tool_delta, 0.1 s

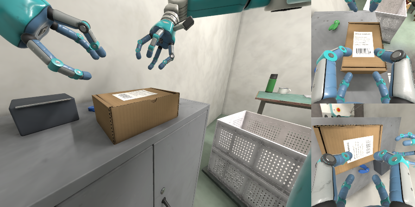R -16 -32 347, -43 82 -37, -90 -40 16, 60, tips 0 -36 124, 36 0 123, 0 36 123, -36 0 124. L -141 -16 237, 59 62 52, 80 -56 -24, 65, tips 0 37 123, 37 0 123, 0 -42 123, -38 0 123. Base. Head -40 17. Camera 1051, 0 30 95, 100 0 0

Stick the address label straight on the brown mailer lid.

R501501488500500500501t500500500i501500500m500501500r499500500 L495496462500500500495t500500500i500500500m500504500r501500500 B500500500
